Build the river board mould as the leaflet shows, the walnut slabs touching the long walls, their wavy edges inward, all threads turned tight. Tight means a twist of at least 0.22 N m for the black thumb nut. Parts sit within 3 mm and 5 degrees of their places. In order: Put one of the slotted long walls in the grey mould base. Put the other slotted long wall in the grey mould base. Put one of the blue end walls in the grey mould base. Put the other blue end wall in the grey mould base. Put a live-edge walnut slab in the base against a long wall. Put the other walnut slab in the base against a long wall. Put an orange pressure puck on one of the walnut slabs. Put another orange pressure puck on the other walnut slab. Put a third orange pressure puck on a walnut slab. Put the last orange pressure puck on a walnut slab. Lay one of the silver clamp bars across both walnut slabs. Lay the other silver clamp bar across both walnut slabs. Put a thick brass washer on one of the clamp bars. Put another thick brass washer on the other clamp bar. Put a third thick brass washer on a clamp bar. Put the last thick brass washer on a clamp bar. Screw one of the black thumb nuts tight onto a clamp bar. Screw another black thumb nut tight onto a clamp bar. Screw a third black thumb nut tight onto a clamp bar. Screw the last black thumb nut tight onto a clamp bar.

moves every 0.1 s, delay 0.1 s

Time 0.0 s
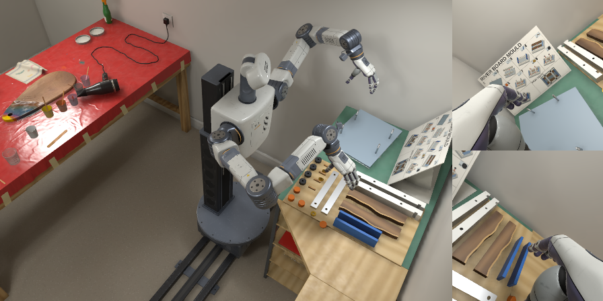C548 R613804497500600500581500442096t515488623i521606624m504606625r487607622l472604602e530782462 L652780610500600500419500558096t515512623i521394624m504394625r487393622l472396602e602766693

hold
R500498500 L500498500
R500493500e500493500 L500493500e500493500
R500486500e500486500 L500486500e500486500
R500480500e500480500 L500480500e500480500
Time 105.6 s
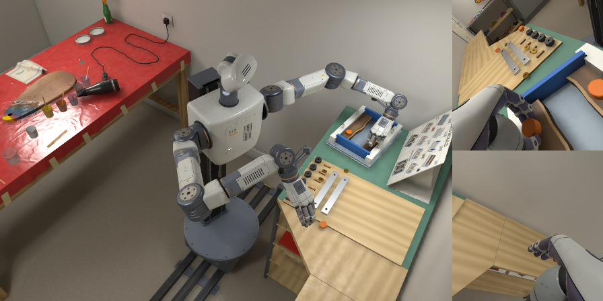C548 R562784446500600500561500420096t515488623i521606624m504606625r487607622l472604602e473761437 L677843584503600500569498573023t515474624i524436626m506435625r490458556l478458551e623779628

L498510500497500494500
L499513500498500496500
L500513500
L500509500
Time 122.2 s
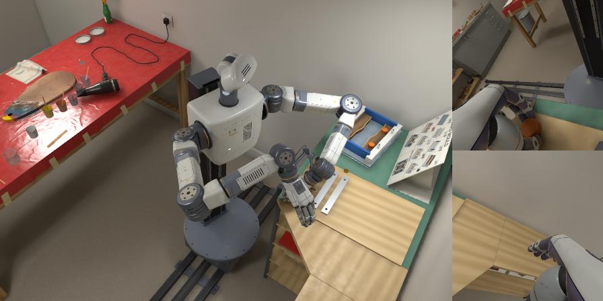C548 R562784446500600500561500420096t515488623i521606624m504606625r487607622l472604602e473761437 L572858510500600500599500516026t515474625i524434625m506434626r490460566l478460559e633786580

L500499500t501488497i499505499m500505498
L501491501500499500500i499505499m500506498r500500497l501500497
L503480503500497500500i499506499r500500497
L509468510500491500500r500500497l500500498
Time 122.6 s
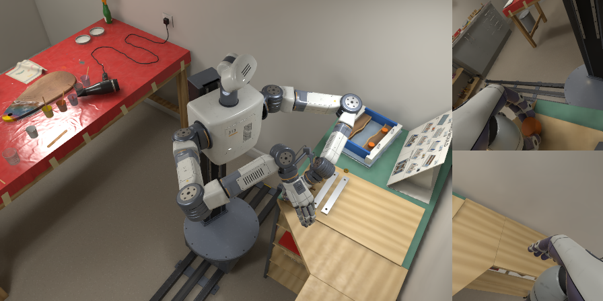C548 R562784446500600500561500420096t515488623i521606624m504606625r487607622l472604602e473761437 L572855511500600500598500517023t516473624i524434625m506434625r491460563l479460556e633786580

L517462520500484500500r500500497l500500498e501480545
L525469529500476500500
L529481534500471500500r500500497l500499498
L532491537500468500500
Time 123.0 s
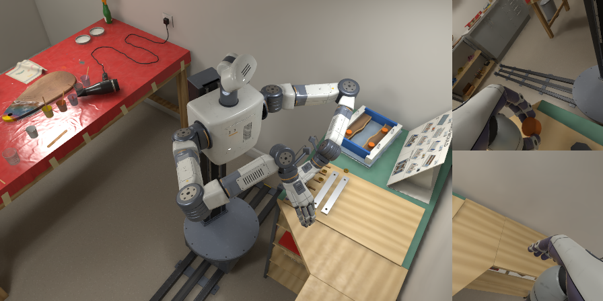C548 R562784446500600500561500420096t515488623i521606624m504606625r487607622l472604602e473761436 L580842520500600500590500543023t516473624i524434625m506434625r491460560l479460554e633779598

L533496537500468500500
L533498537501468500500r499499499l500499498
L531499536501469500500
L532499537500468500500
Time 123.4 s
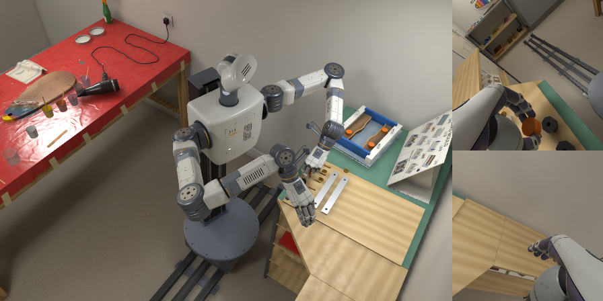C548 R562784446500600500561500420096t515488623i521606624m504606625r487607622l472604602e473761436 L594840535500600500562500579023t516473624i524434625m506434625r490460558l478459552e623780629

L533498536500469500500r500499499e454507553
L533498537500469500500e452508547
L532499536500469500500e453508538
L532499537501468500500r500498499
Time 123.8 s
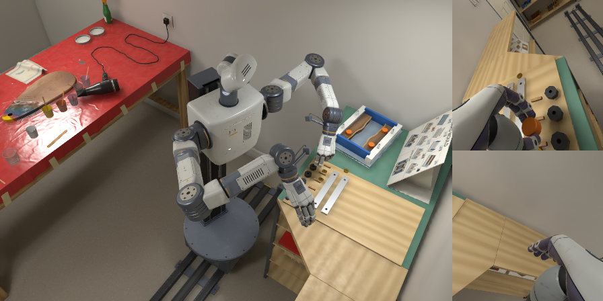C548 R562784446500600500561500420096t515488623i521606624m504606625r487607622l472604602e473761437 L607840550499600499521501598023t516473624i524434625m506434625r490459557l478459551e604782652

L532498537501468500500
L532498536501469500500
L533498536500469500500e464503517
L533499537500468500500e467502514
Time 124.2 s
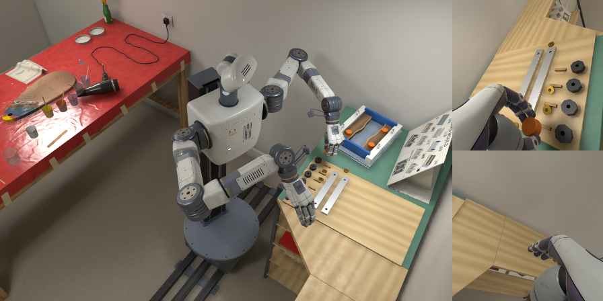C548 R562784446500600500561500420096t515488623i521606624m504606625r487607622l472604602e473761436 L620839566499600499476500597023t516473624i524434625m506434625r490457556l478459551e586783663

L533499537500468500500e472501511
L532498536501469500500e479502507
L533498537501468500500e483503505
L533498536501468499500e488503503
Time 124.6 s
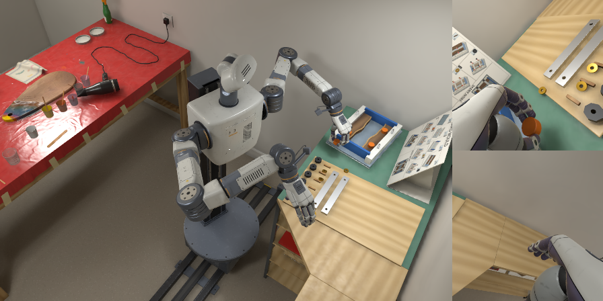C548 R562784446500600500561500420096t515488623i521606624m504606625r487607622l472604602e473762437 L634838581499600499435500576023t516473624i524434625m506434625r490457556l478459551e574784668

L533499537501468500500e492503503
L533498536500468500500e497503501
L533499537501468500500e502505499
L533498536501468500500
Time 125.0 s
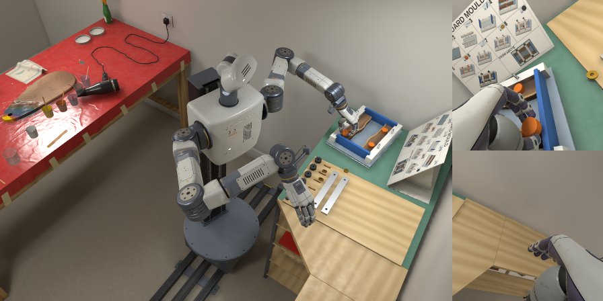C548 R562784446500600500561500420096t515488623i521606624m504606625r487607622l472604602e473761437 L647838596499600498408500539023t516473624i524434625m506434625r490457556l478459551e570785669

L532498536501469500500
L533498536501468500500e514503496
L533498536501468500500e518503494
L533499536501468500500e522502492
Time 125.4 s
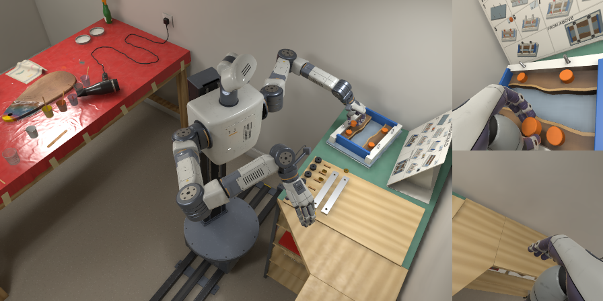C548 R562784446500600500561500420096t515488623i521606624m504606625r487607622l472604602e473761436 L661837612499600499400499495023t516473624i524434625m506434625r490457556l478459551e573786668

L533500536501469500500e522499492
L531505534500470500500e524499490
L528510530500473500500e523498490
L520515521501481500500e519500491
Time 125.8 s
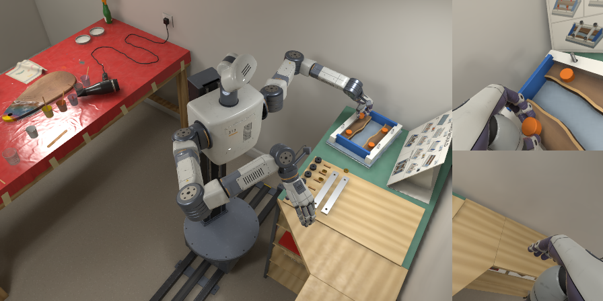C548 R562784446500600500561500420096t515488623i521606624m504606625r487607622l472604602e473761437 L674838627499600498412498453023t516473624i524434625m506434625r490457556l478459551e582787665

L512518512501489500500
L504512504501495500500
hold
hold
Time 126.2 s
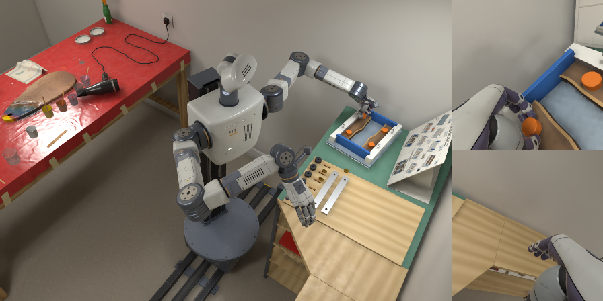C548 R562784446500600500561500420096t515488623i521606624m504606625r487607622l472604602e473761437 L678843632499600499420499440023t516473624i524434625m506434625r490457556l478459551e588787662

L500500499
hold
hold
L501503499501500498500
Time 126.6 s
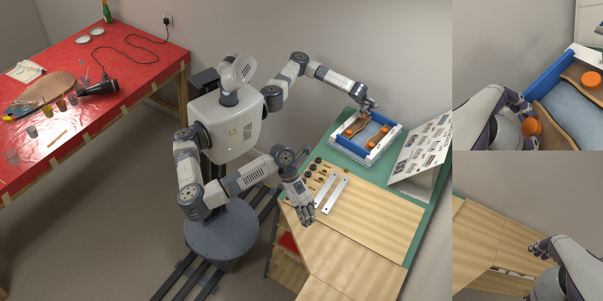C548 R562784446500600500561500420096t515488623i521606624m504606625r487607622l472604602e473761437 L678843631499600499420499440023t516473624i524434625m506434625r490457556l478459551e588787662

L502505498
L502509498501500498500
L501511499
L500511500
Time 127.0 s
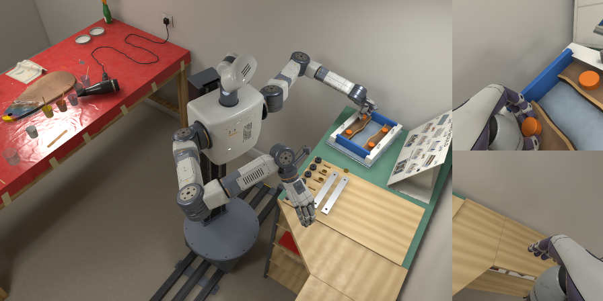C548 R562784446500600500561500420096t515488623i521606624m504606625r487607622l472604602e473761437 L679846631502600500420502440023t516473624i524434625m506434625r490457556l478459551e588786662

L500508501
L499505501
hold
hold
